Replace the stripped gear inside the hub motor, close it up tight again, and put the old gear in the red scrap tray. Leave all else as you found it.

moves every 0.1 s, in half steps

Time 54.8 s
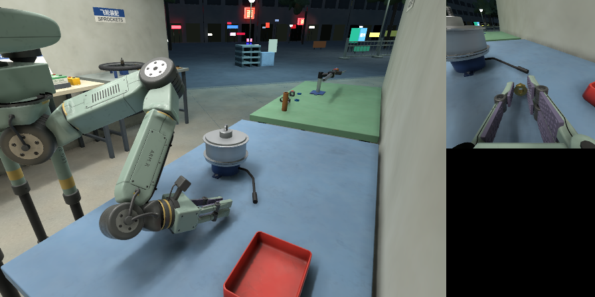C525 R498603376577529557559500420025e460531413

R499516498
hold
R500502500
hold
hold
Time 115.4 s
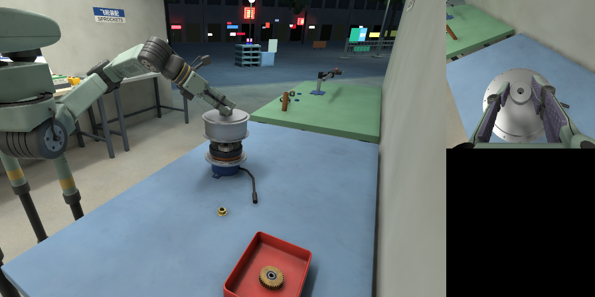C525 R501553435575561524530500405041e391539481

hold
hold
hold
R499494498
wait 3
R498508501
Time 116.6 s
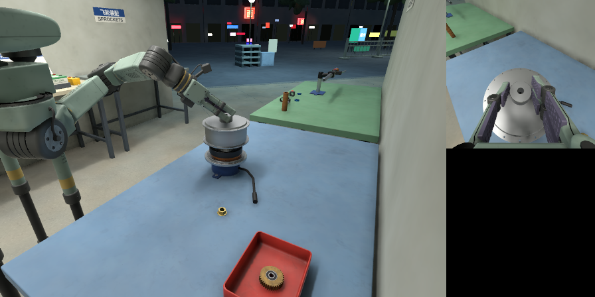C525 R501559435575561524530500405041e391541482

R498526501
R498526501
R498532501
R499536498
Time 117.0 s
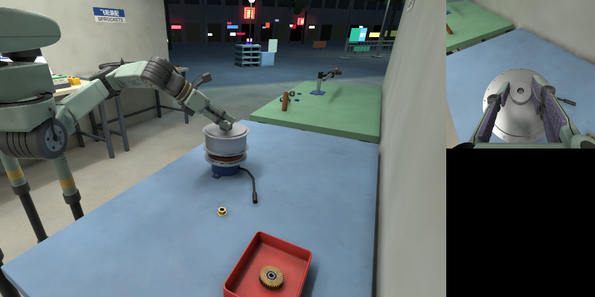C525 R501566435575561524530500405041e391544483

R497536500
R498530501
R498518501
R497508500
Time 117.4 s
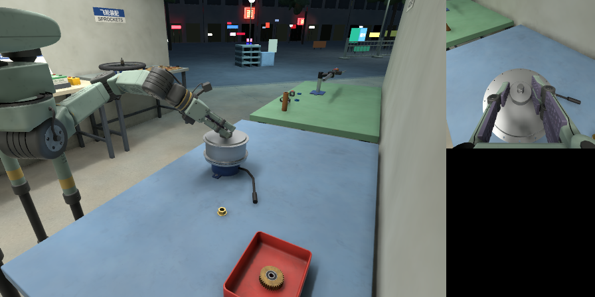C525 R501572435576561524530500405041e391548483

hold
hold
R500502500501500502515
hold
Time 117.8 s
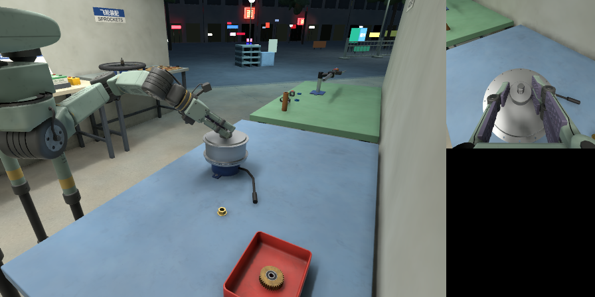C525 R501572435576561524530499405043e391549484

hold
hold
hold
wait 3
R500496500
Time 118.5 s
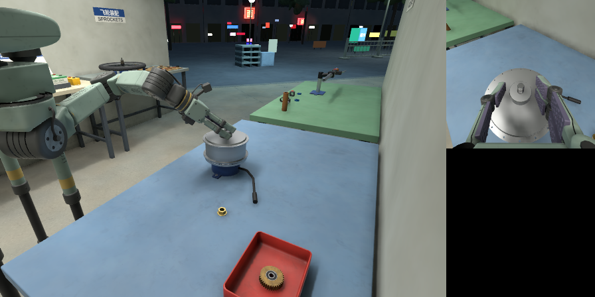C525 R501572435575561524530500405057e391548483

R500488500
R500474500
R500456500e498470494
R500438500
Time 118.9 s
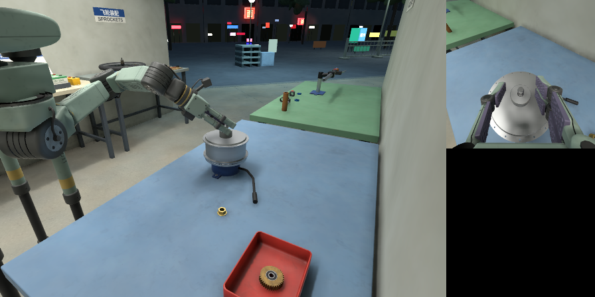C525 R501567435575561524530500405057e391545483

R500426500
R500424497498498501500
R500438479494496508500
R498460457490494516500
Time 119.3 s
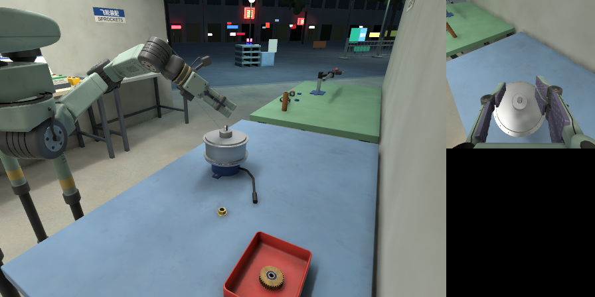C525 R501553434574563524532499405057e393537480

R499482433482492525500
R497502416477488532500
R497518406477486538500
R496530402477484541500
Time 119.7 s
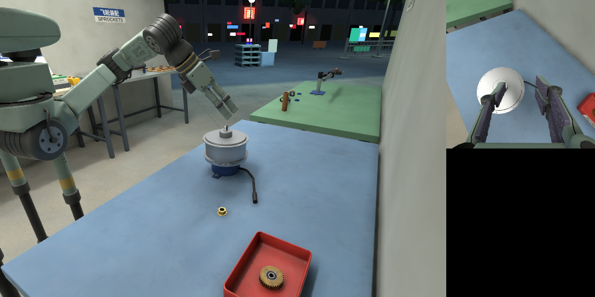C525 R500552418557580518540493409057e408527472

R496542402477482541500
R496550405478482539500
R495560407481484537500
R495568413483484535500
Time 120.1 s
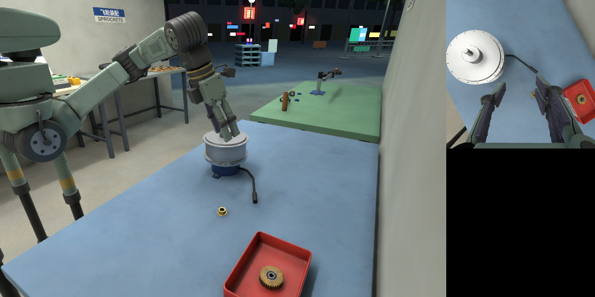C525 R500562398530595510553492416057e426525461

R496578417484484534500
R498584429486486530500
R497592440489488525500
R496598451491490521500
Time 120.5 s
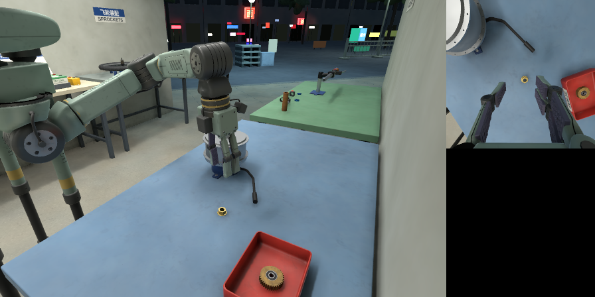C525 R499579383508600503563497422057e440532452

R497594466494494515500
R499588480496496508500
R501564492
R500540497
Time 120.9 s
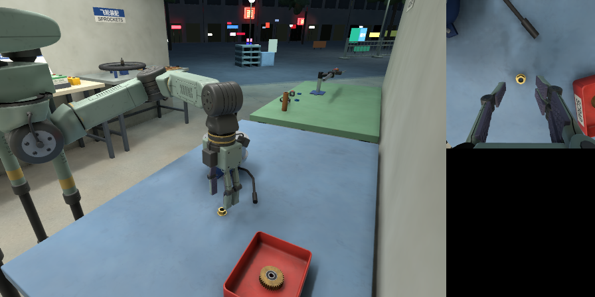C525 R499596378500600500566500425057e445540450

R500518500500500500500e504516502
hold
R500500500
hold
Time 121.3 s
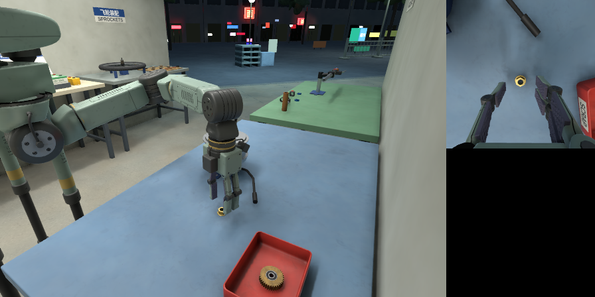C525 R499599378500600500566500425057e446542451

hold
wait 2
R500506500500502500474
R500514500
R500522500
